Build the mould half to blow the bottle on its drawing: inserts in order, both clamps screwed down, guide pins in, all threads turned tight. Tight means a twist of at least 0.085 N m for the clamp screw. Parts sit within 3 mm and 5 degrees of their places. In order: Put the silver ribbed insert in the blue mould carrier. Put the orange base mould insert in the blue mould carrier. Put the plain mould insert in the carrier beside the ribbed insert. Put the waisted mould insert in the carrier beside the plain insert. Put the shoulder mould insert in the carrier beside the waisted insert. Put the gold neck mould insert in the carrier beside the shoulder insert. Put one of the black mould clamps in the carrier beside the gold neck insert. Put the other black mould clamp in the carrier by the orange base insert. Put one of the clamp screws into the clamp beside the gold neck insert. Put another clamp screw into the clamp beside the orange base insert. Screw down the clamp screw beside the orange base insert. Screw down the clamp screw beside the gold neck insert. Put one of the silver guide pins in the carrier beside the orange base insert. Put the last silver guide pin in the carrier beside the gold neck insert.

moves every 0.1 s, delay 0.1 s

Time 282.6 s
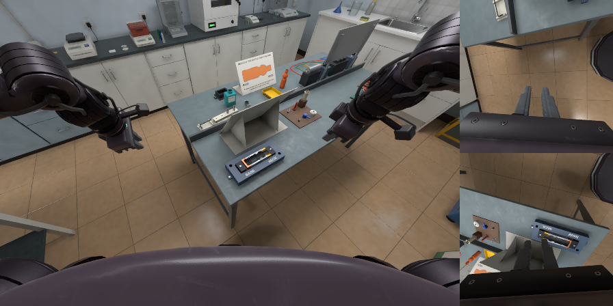C553 R579589336504594534436529429018e624526255 L426598336495594534533534412019e376528265 E500553

B504550418
B504551418
B504552418
B504551419
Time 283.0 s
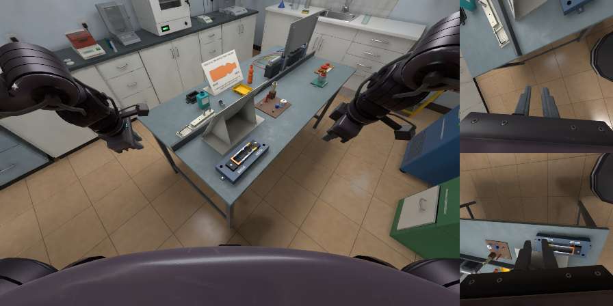C553 R579589336504594534436529429018e624526255 L426599336495594534533533412019e376528265 E500553

B503549421
B503548423
B503546425
B503545428
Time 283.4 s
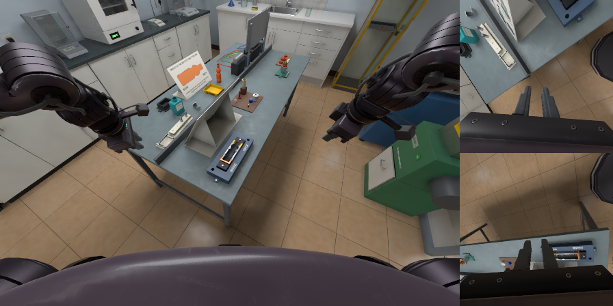C553 R579589336505594534436529429018e625526256 L426599336495594534533533412019e376528265 E500553

B503543431
B503540436
B502537440
B502535445
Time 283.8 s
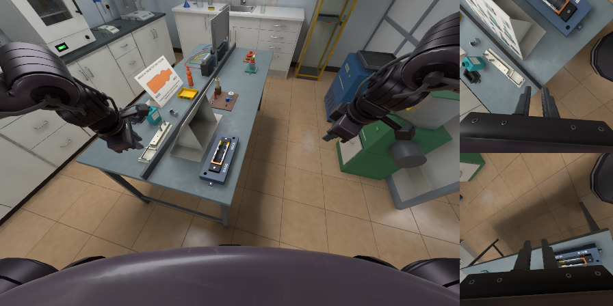C553 R579589336505594534436529429018e626526256 L426599336495594534533533412019e377528264 E500553

B502532450
B501528455
B500524461
B501520467
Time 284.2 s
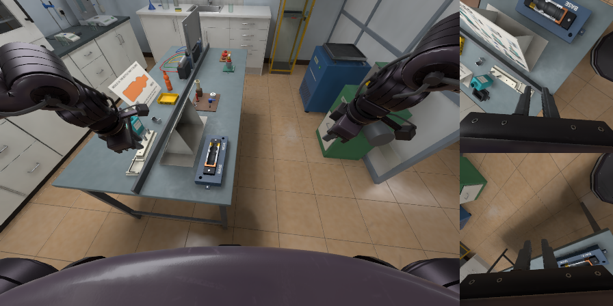C553 R580589336505594534436529429018e626526257 L426599336496594534533533412019e377528262 E500553

B501517473
B500513480
B500509486
B500504493
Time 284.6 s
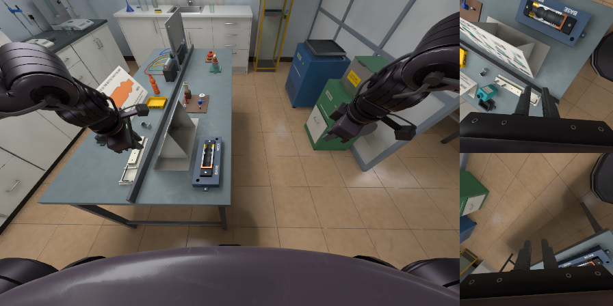C553 R579589336505594534436529429018e627526258 L426599335496594534533533412019e378528261 E500553

B500503498
B501506501
B503513502
B505521504
